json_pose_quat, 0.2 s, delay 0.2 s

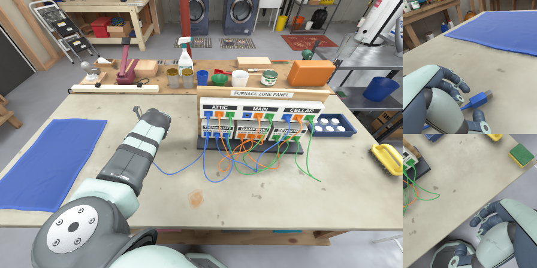R 464 -332 348, -20 80 -57, 58 -38 -72, 20, tips 14 17 90, 14 62 92, 5 37 62, -8 34 56. L 380 619 28, -4 58 -81, 100 7 -1, 19, tips 13 -17 91, 14 -62 91, 6 -37 62, -8 -34 56. Base. Head 31 49. Camera 122 40 677, 56 34 -75, 52 -86 0
{"right": {"position": [0.464, -0.332, 0.348], "rotation": [0.458, -0.827, -0.320, -0.058], "gripper": 0.020, "thumb": [0.014, 0.017, 0.090], "index": [0.014, 0.062, 0.092], "middle": [0.005, 0.037, 0.062], "ring": [-0.008, 0.034, 0.056]}, "left": {"position": [0.380, 0.619, 0.028], "rotation": [0.226, -0.651, -0.694, -0.208], "gripper": 0.019, "thumb": [0.013, -0.017, 0.091], "index": [0.014, -0.062, 0.091], "middle": [0.006, -0.037, 0.062], "ring": [-0.008, -0.034, 0.056]}, "base": [0.000, 0.000, 0.000], "head": [0.543, 0.852]}

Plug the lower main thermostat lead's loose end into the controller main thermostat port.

{"right": {"position": [0.464, -0.332, 0.347], "index": [0.014, 0.061, 0.092], "middle": [0.005, 0.037, 0.061]}, "left": {"position": [0.378, 0.620, 0.027], "rotation": [0.225, -0.651, -0.694, -0.208], "gripper": 0.013, "thumb": [0.014, -0.023, 0.090], "index": [0.015, -0.056, 0.090], "middle": [0.006, -0.037, 0.061], "ring": [-0.008, -0.034, 0.054]}, "head": [0.541, 0.852]}
